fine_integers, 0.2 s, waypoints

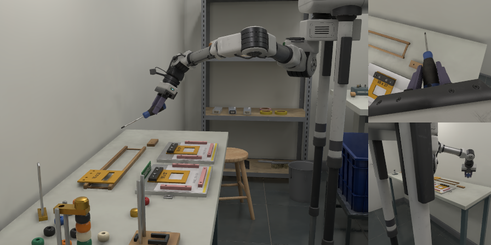R 832 141 124, 48 29 -83, 51 -86 -1, 33. Base. Camera 486 1750 425, 13 -97 -21, -99 -14 -1
83213,14120,12410,-27593,-7504,-8367,3290,0,0,0

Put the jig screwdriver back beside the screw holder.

84422,12159,10933,-24455,-11426,-9040,0,1,23,0
